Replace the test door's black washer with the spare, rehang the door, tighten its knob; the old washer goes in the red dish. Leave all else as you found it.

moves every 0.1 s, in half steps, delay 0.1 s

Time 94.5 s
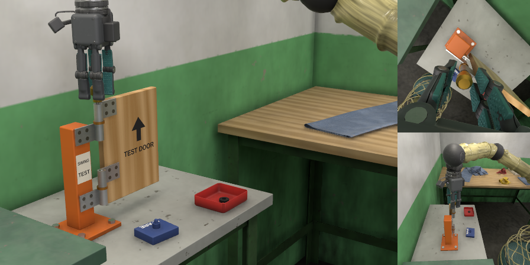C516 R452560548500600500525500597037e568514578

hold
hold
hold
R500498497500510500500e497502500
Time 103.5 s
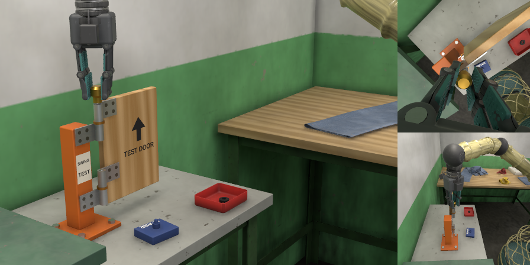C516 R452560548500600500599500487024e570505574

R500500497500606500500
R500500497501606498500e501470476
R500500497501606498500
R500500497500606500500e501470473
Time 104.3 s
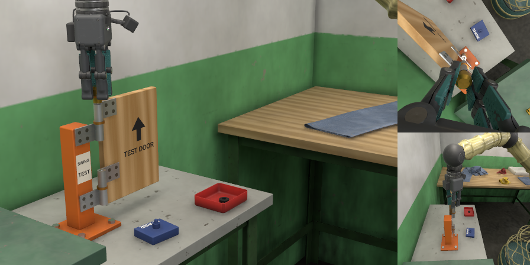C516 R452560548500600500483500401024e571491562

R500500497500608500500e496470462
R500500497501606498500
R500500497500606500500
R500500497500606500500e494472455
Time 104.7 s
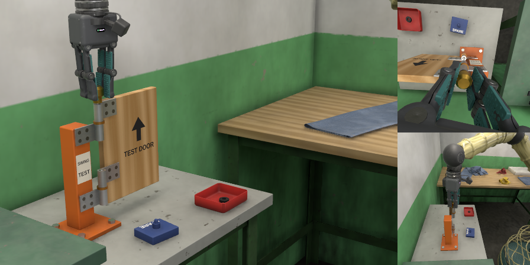C516 R452560548500600500417500444024e571484554

R500500497501606498500
R500500497500606500500e492476451
R500500497500606500500
R500500497501606498500
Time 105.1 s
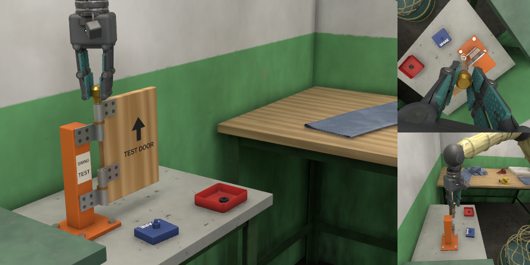C516 R452560548500600500402500521024e570478543

R500500497501608498500e488482443
R500500497500606500500
R500500497500596500500
R500500497501558498500
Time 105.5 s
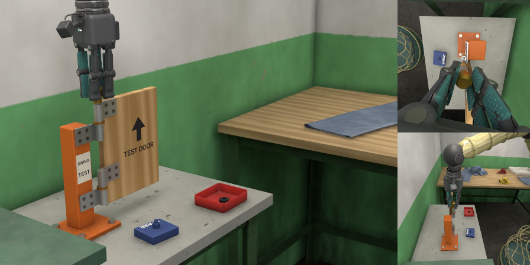C516 R452560548500600500446500584024e567474531

hold
R500500497500502500500
hold
hold
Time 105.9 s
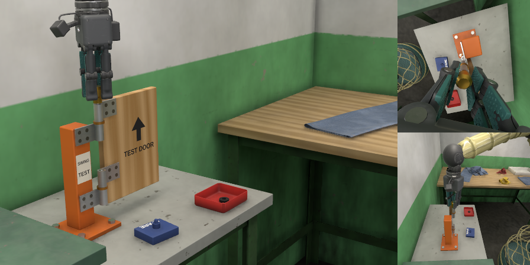C516 R452560548500600500462500592024e566473526

R500500500500500500500
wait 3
R500500497500500500513
hold
hold
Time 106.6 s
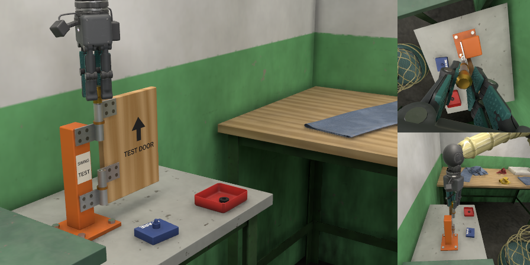C516 R452561548500600500462500593029e566473526

hold
R502498501500494500500
R500498500500458500500
R500500500500416500500
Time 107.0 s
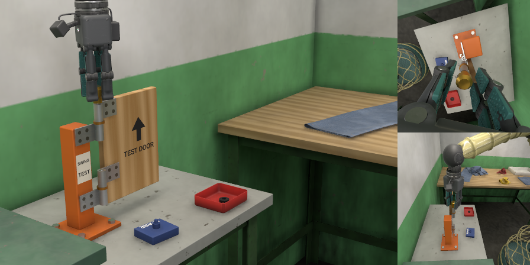C516 R452560548500600500460500592037e566473526

R500502500500396500500e511516561
R500502500498394499500
R500500500498394499500
R500500500500394500500e509524557
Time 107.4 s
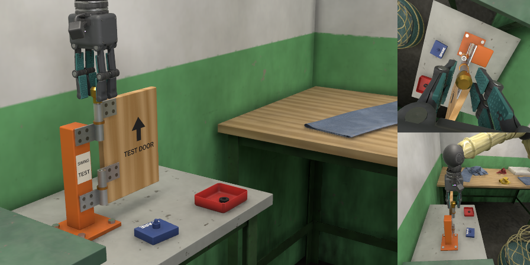C516 R452561548500600500410500545037e568476537

R498498499500394500500
R500500500499394502500
R500500500498394499500e507530553
R501500498498392499500
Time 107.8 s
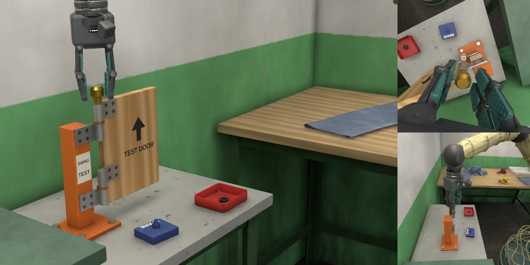C516 R452560548500600500406500467037e570481548

R500502500500392500500
R500500500500394500500e503532542
R500498497500394500500
R499500502498394499500
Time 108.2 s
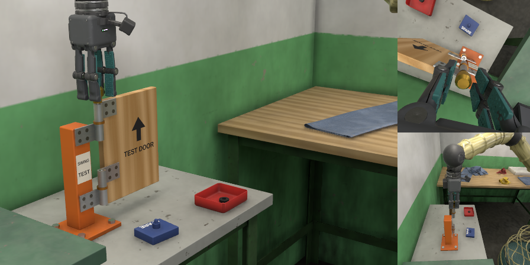C516 R452560547500600500459500409037e571488558

R500502500500394500500e498536536
R500500497500394500500
R500500500500394500500
R500500500498392499500e497534528
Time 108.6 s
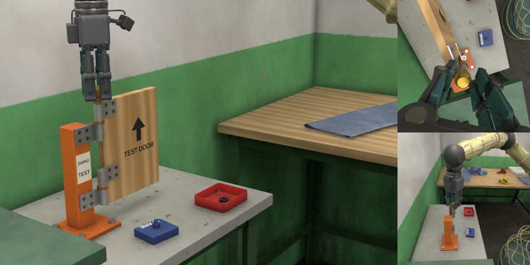C516 R452560548500600500537500407037e570495566

R501500498500392500500
R500502500500394500500e497536528
R500500500500394500500
R498502499498392499500e494536521
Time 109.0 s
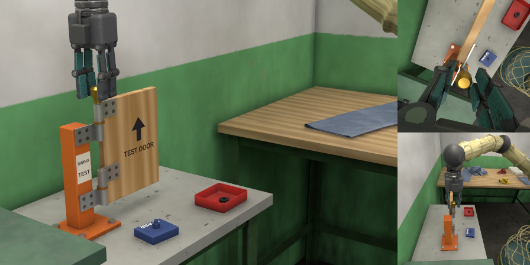C516 R452560548500600500593500463037e570502572

R500500500500392500500
R500500500500394500500e497530518
R501500498500394500500
R498502499500394500500e495530514
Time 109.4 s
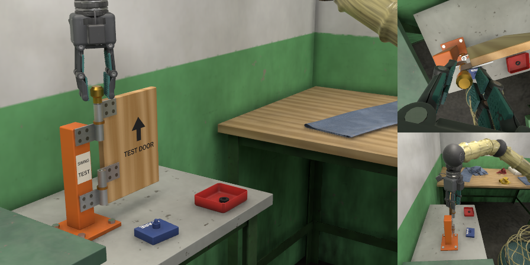C516 R452560548500600500591500541037e569509576

R500500500500394500500
R501500498498398499500e494526511
R501498498500432500500
R498502499500474500500
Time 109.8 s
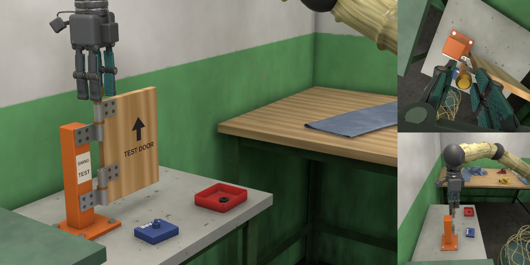C516 R452560548500600500535500594037e568514578

hold
hold
R500498500500500500463
hold
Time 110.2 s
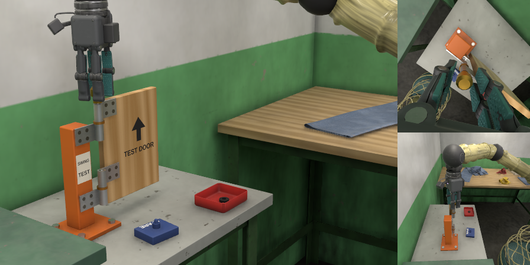C516 R452561548500600500524500597037e567515579

hold
hold
R500500497500506500500
R500500497500542500500
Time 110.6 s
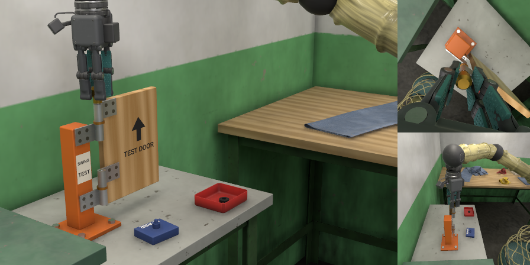C516 R452560548500600500524500597024e568515579

R500500497500582500500e503482492
R500500497500602500500
R500500497500606500500e504476488
R500500497500608500500
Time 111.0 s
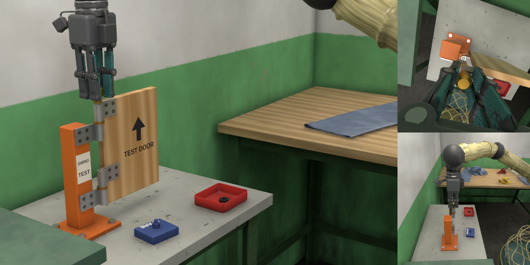C516 R452561548500600500568500573024e568511577

R500500497500608500500e504474485
R500500497500606500500
R500500497500606500500e503472482
R500500497501608498500
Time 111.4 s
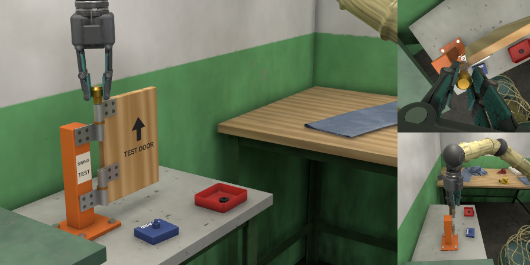C516 R452561548500600500600500502024e570506574

R498500496500608500500e501470478
R498500496500608500500
R498500496501606498500e501468473
R498500496501606498500
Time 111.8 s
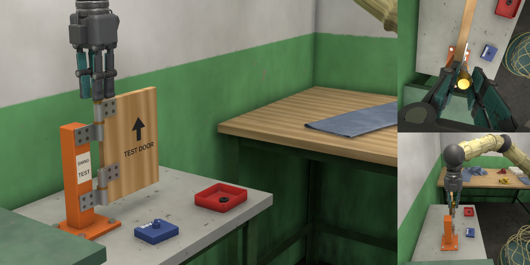C516 R452561548500600500570500429024e570499569

R498500496500606500500e500470470
R498500496500608500500
R497500498500608500500e498468466
R497500498500606500500
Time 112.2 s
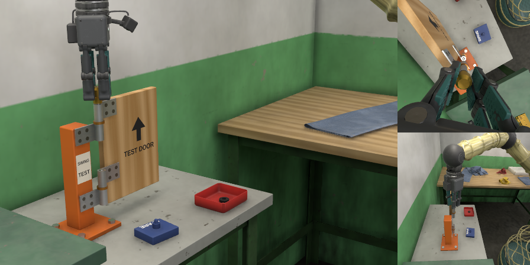C516 R452561548500600500497500400024e571492563

R498500499500606500500e499470462
R498500499501606498500
R498500499501608498500e495472456
R498500499503608500500
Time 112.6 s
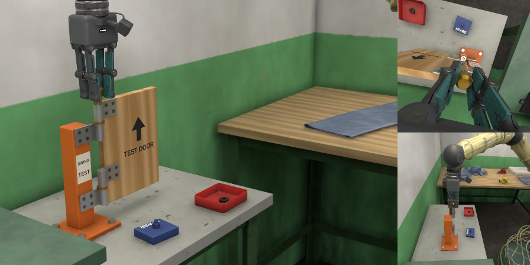C516 R452561548500600500426500433024e570485554

R498500499503606500500
R498500499501606498500e492474448
R498500499501608498500
R498500499501608498500e490480444
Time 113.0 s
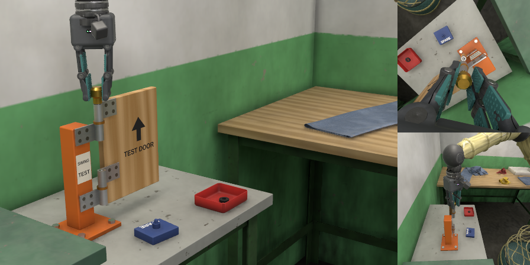C516 R452561548500600499400500507024e569479544

R500500497501606498500
R501500498501606498500e488484440
R501500498501602498500
R500500497500478500500
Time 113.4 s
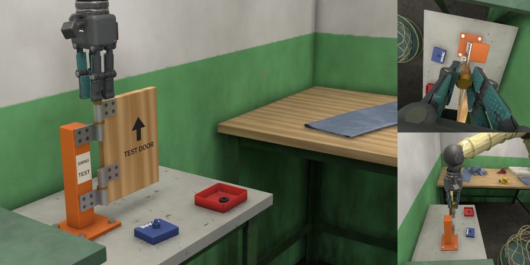C516 R452561548499600499435500576024e568475532

hold
hold
hold
hold
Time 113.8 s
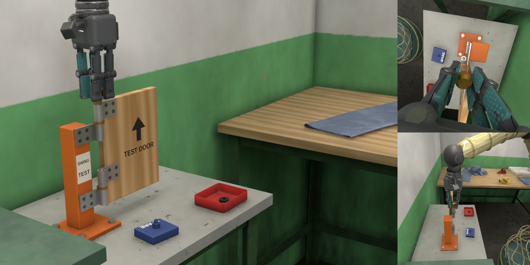C516 R452561548499600500429500571024e568475532

R498500499500518500500
R498500499500540500500e498494483
R500500497500550500500
R500500497500548500500
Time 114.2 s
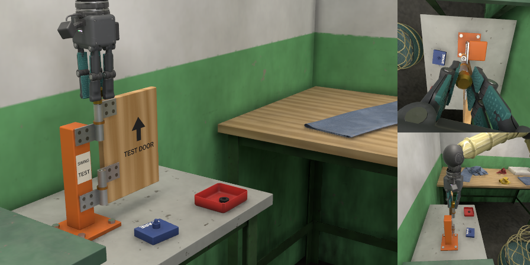C516 R452561548499600500440500580024e567474531

R500500497500530500500
hold
hold
R498500499500502500520
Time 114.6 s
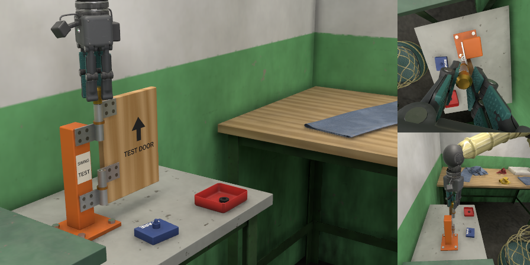C516 R452561548499600500458500591024e566473527

hold
hold
hold
R503494500500500500509
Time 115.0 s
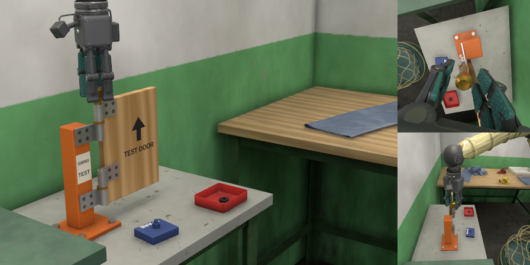C516 R452561548499600500459500591044e566473527

R501476498
R504454498500500503517
R519438495503500510500e542464494
R538432489505500516522
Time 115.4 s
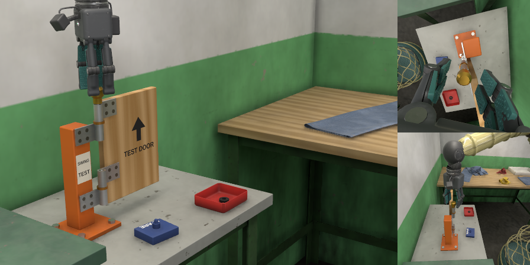C516 R452556548499600500459500591065e568472526

R560440483507500523500
R571452479508500529522
R575460477509500532500e625424474
R571462479507500530515
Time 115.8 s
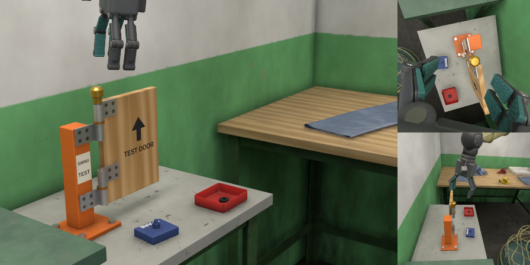C516 R464544544482598505460488591097e588456521

R559470482506500525500
R544478485504500518500
R522488491503500510500
hold
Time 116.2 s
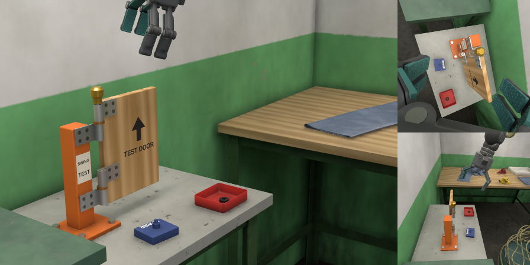C516 R477537541463592510464476590112e610446516

hold
hold
hold
hold
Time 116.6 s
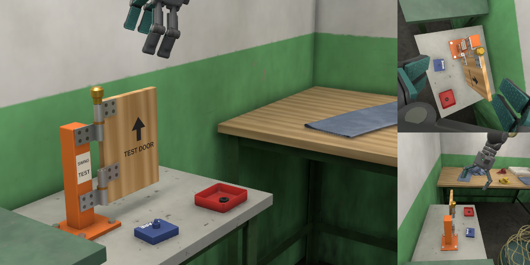C516 R477537540462592510464475590112e611445515

hold
hold
hold
hold
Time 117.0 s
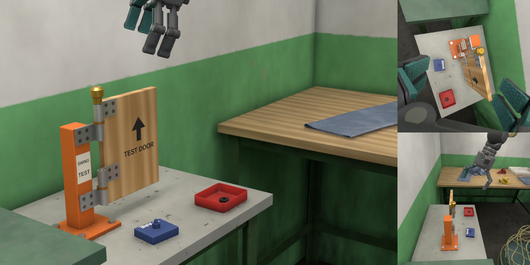C516 R477537540462592510464475590112e611445515

hold
hold
hold
hold
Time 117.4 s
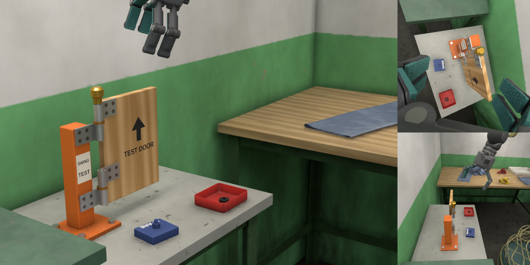C516 R477537540462592510464475590112e611445515

done
